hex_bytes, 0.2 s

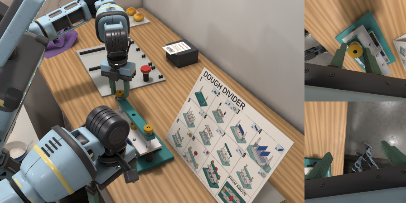R -97 731 593, 0 100 0, -65 0 -76, 110. L -122 802 1094, 0 100 0, 94 0 -33, 39. Base. Camera 1789, -1 61 79, 100 1 0

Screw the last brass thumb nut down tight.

8008008008008008000008008067FA800800800A51800800800
